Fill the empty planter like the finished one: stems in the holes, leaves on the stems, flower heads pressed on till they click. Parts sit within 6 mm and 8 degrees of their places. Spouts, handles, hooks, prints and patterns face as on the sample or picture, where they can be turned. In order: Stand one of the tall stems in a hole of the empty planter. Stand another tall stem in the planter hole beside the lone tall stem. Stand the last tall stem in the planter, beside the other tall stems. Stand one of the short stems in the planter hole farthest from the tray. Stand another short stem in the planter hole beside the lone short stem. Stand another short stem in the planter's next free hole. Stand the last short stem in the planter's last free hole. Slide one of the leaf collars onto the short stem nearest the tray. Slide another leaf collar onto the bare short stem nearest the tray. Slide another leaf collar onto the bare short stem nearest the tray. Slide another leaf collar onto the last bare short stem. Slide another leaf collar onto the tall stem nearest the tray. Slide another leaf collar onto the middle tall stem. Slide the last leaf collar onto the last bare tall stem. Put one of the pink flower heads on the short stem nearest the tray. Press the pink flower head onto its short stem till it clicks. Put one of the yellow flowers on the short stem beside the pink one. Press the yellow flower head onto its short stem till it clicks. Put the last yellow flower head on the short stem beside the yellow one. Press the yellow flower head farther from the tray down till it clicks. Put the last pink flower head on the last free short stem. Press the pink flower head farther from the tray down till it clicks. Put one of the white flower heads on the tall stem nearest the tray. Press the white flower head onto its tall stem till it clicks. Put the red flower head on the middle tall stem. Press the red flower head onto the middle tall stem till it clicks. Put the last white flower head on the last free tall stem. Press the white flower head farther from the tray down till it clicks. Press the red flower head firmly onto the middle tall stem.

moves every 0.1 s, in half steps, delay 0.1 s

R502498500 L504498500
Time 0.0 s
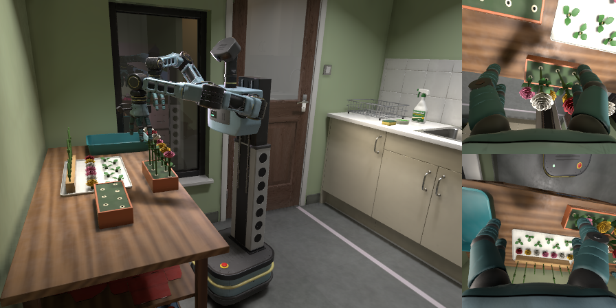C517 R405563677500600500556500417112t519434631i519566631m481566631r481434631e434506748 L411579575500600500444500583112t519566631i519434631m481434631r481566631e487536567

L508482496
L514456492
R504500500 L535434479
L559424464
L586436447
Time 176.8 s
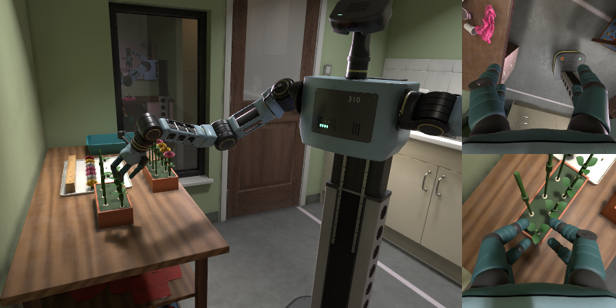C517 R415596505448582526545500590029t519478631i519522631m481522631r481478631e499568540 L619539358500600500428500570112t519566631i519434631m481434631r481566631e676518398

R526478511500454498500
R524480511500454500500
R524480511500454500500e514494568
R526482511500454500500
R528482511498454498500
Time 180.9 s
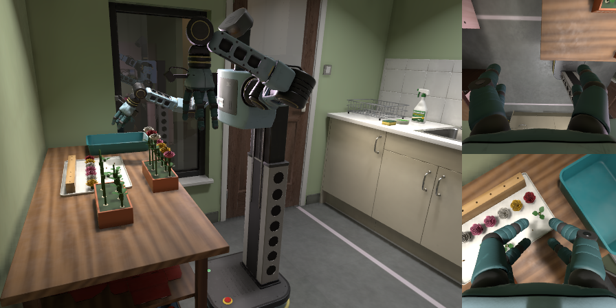C517 R356588667443582507513500599029t519477631i519523631m481522631r481478631e452567696 L482538460500600500458500591112t519566631i519434631m481434631r481566631e549518476

B501487494
hold
hold
hold
hold
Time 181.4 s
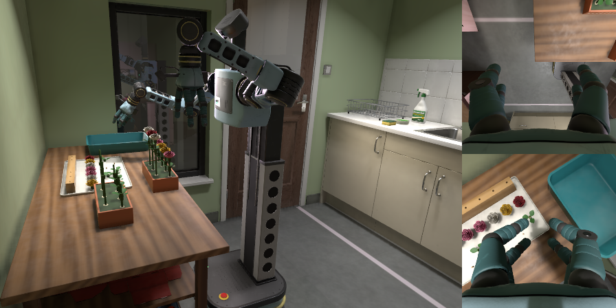C517 R355587675443582508514500599029t519477631i519523631m481522631r481478631e451567703 L477539466500600500459500591112t519566631i519434631m481434631r481566631e544518481

hold
hold
hold
hold
hold
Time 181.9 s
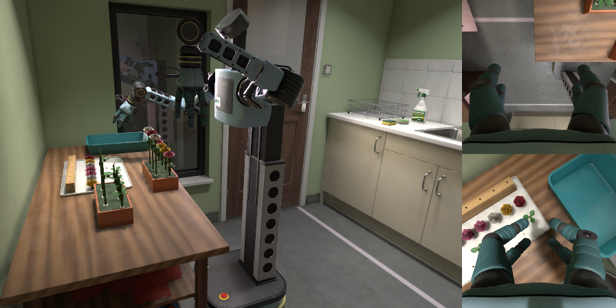C517 R355587675443582508514500599029t519477631i519523631m481522631r481478631e451567703 L477539465500600500459500591112t519566631i519434631m481434631r481566631e544518481

R486524498500494500500
R468548495500486500500
R454570491500474500500
R450576488500464500500
R452576489500460502500
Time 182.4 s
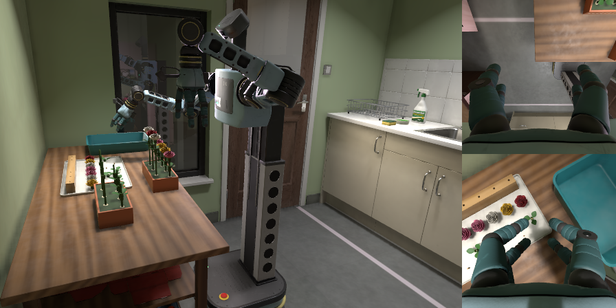C517 R350594674443582505508500600029t519477631i519523631m481522631r481478631e450568701 L477539465500600500459500591112t519566631i519434631m481434631r481566631e544518481

R456572491500458502500
R458570491498458502500
R458570491498458502500
R460576491500458502500
R462578491500462502500
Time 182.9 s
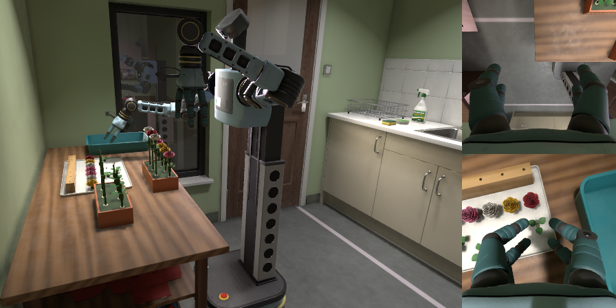C517 R340610671445582487477500597029t519477631i519523631m481522631r481478631e445570695 L477539465500600500459500591112t519566631i519434631m481434631r481566631e544518481

R474570493500472502500
R484556496500484502500
R494534498
R498514500500498500500
hold
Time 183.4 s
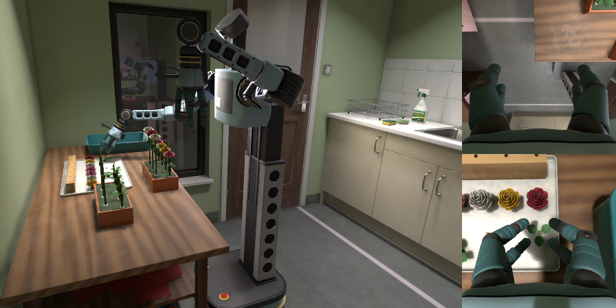C517 R334624669448582476459500591029t519477631i519523631m481522631r481478631e440571687 L477539465500600500459500591112t519566631i519434631m481434631r481566631e544518481

hold
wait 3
R502498500
R502498498
hold
hold
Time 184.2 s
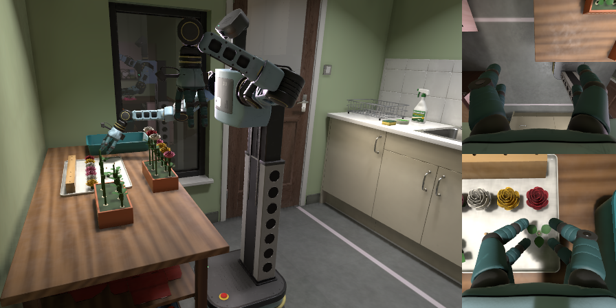C517 R334625669448582476459500591029t519477631i519523631m481522631r481478631e439571687 L477539465500600500459500591112t519566631i519434631m481434631r481566631e544518481

hold
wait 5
R504518502
R504536504500500502500
R504550504
R502548502
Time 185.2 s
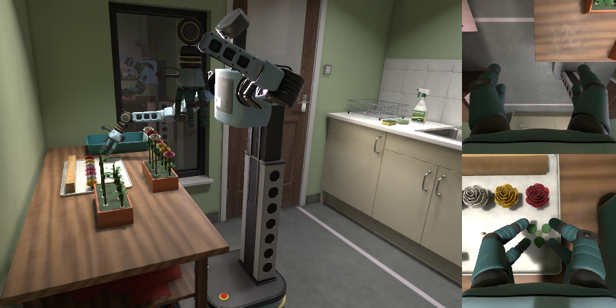C517 R334628669448582476459500591029t519477631i519523631m481522631r481478631e439571686 L477539465500600500459500591112t519566631i519434631m481434631r481566631e544518481

R502534502
R502516500
hold
hold
hold
Rt500504500i500495500m500496500r500504500
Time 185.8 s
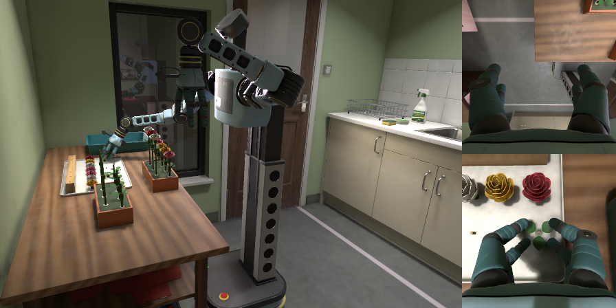C517 R334634669447582476459500591029t519477631i519523631m481522631r481478631e438572683 L477539465500600500459500591112t519566631i519434631m481434631r481566631e544518481

hold
Rt500504500i500495500m500496500r500504500
Rt500501500
Rt500501500m500498500r500502500
Rt500501500i500498500m500498500
Rr500502500
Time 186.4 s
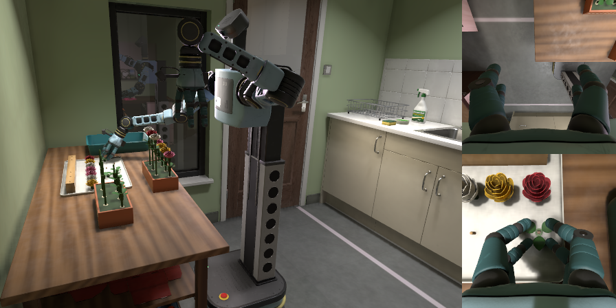C517 R334634669447582476459500591020t519482631i519517631m481519631r481482631e438572683 L477539465500600500459500591112t519566631i519434631m481434631r481566631e544518481

Rt500501500i500499499m500498499r500502499
hold
Ri500501500m500499500r500501500
hold
Rm500498501
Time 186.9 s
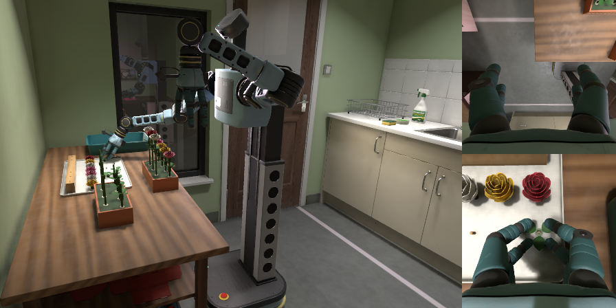C517 R334634669447582476459500591017t519483631i519516630m481518631r481482631e438572683 L477539465500600500459500591112t519566631i519434631m481434631r481566631e544518481

Rm500498500r500502500
hold
Rm500498499
Rm500497499
R502494500r500503499
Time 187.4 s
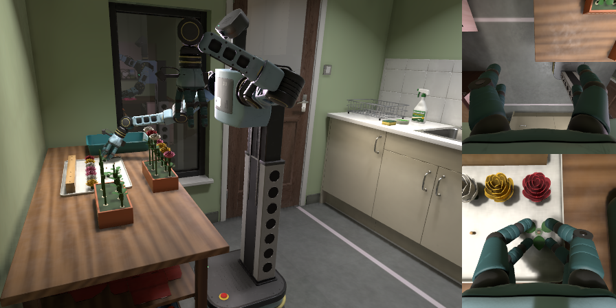C517 R334634669447582476459500591018t519483631i519517631m481518632r481482631e438572683 L477539465500600500459500591112t519566631i519434631m481434631r481566631e544518481

R502488500
R502478502
R504470498r500503499
R511460478500498500500r500504499
R518454451500496500500m500497499
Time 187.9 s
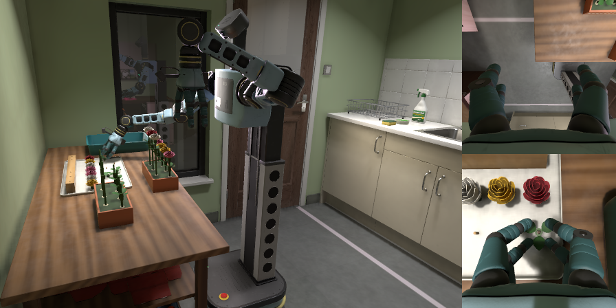C517 R335631669447582477459500591018t519483631i519517631m481518631r481482631e439572685 L477539465500600500459500591112t519566631i519434631m481434631r481566631e544518481

R526450421500490500500e514504514
R531448399500486500500
R535448387498480500500m500496499
R536448381498476500500
R536450381498472498500
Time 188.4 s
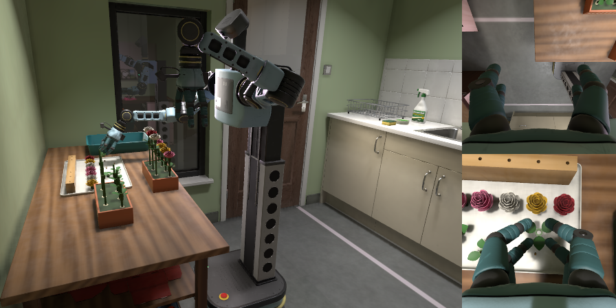C517 R340621653449582473452499588018t519483631i519517631m481518631r481482631e442573687 L477539465500600500459500591112t519566631i519434631m481434631r481566631e544518481

R534448383500470498500r500504499
R534446383498468500500
R532446383498466500500
R532444385498466500500
R530442385500464500500
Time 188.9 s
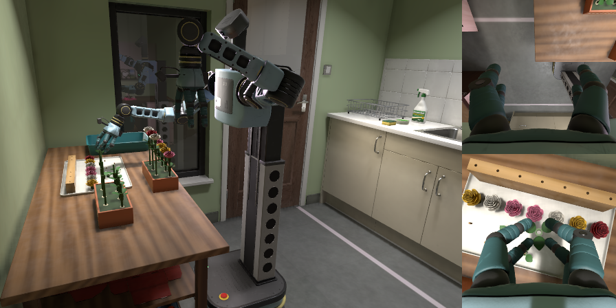C517 R347610627456582463435499576018t519483631i519517631m481518631r481482631e439574682 L477539465500600500459500591112t519566631i519434631m481434631r481566631e544518481

R529440387500464500500r500505499
R529440387500464500500m500495498
R531438389498464498500
R531438389498464498500
R531436389498464500500e462466433
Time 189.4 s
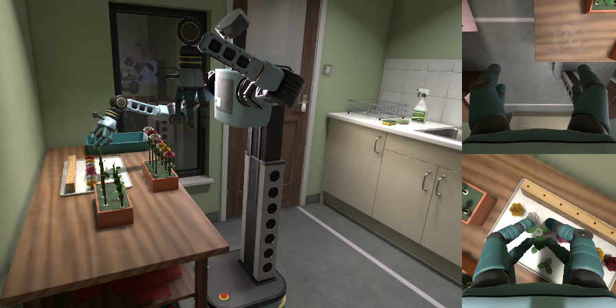C517 R354597601468582453417499556018t519483631i519517631m481517631r481483631e432571670 L477539465500600500459500591112t519566631i519434631m481434631r481566631e544518481

R531436391500464500500
R533434391500464500500
R535436391498466500500
R539438391498468500500
R543442391498470500500m500495499
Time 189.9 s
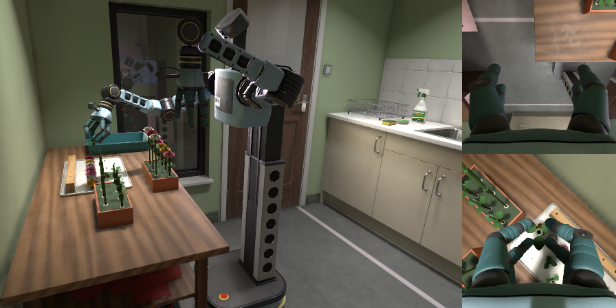C517 R361584577482582446405500532018t519483631i519517631m481517631r481482632e425563655 L477539465500600500459500591112t519566631i519434631m481434631r481566631e544518481

R549446393500474500500r500506498
R559456394500476500500
R567474402500480500500
R569494412498484500500
R558514436498490500500
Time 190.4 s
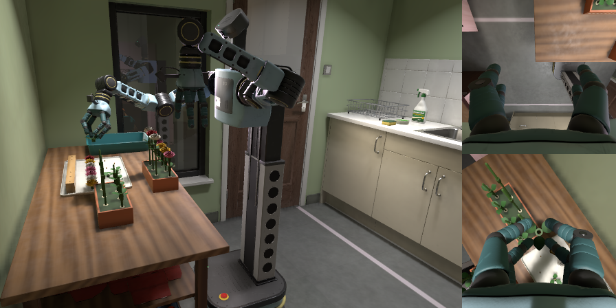C517 R372573553493582444401500512018t519483631i519517631m481517631r481483631e423555638 L477539465500600500459500591112t519566631i519434631m481434631r481566631e544518481

R541526459
R525522481
hold
hold
hold
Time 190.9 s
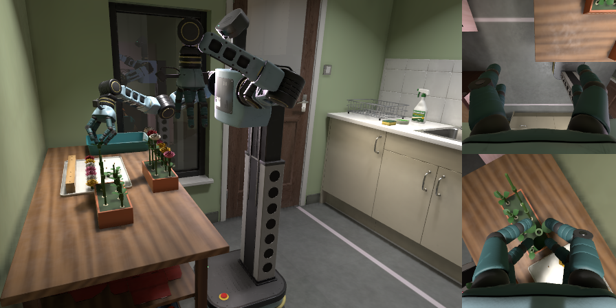C517 R381577543496582443400500508018t519483631i519517631m481518631r481483631e426557633 L477539465500600500459500591112t519566631i519434631m481434631r481566631e544518481

hold
Rm500494498r500506497
R500500506
hold
hold
hold
